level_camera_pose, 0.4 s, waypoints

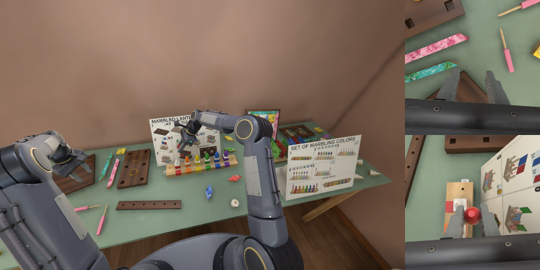R -132 576 517, -52 83 -18, -28 3 96, 24. L -563 574 346, 0 100 0, -25 0 -97, 40. Base. Camera 733, 0 67 74, 100 0 0
R467644379448583482472503596024 L359643337500600500475500403040 B500500500

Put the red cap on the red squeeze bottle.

R459649367445579474457500590019 L359643336
